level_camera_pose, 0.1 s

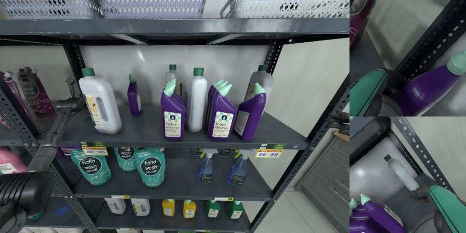R 400 149 232, -78 25 57, 59 -1 81, 96, tips 16 -18 120, 21 110 122, 4 111 123, -12 112 119, -28 109 99. L -482 223 672, 31 26 91, 95 0 -32, 75, tips 15 -2 124, 21 -92 126, 4 -92 125, -13 -93 121, -27 -92 108. Base. Camera 299, 0 46 89, 100 0 0
R600537308422525557559499581096t500500500i500500500m500500500r500500500l500500500 L380556418531526591595500468075t500500500i500500500m500500500r500500500l500500500 B500500500

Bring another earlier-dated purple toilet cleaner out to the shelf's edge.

Ri500503498l499501500 L379556418531526591595500468072t500496500m500503500r500504500l500503501
